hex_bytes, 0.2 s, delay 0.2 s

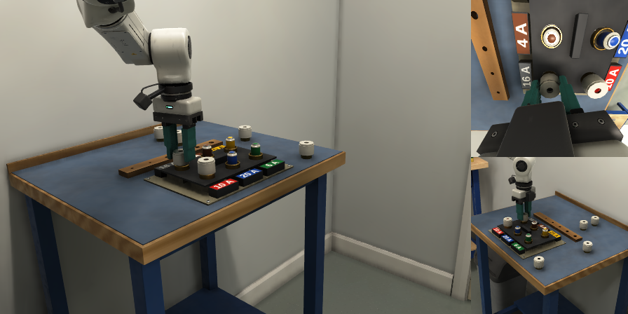R -128 313 947, 0 100 0, 86 0 -51, 35. Base. Camera 373, -1 32 95, 100 3 0

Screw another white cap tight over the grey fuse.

80080080080A804DB3BB2800800800
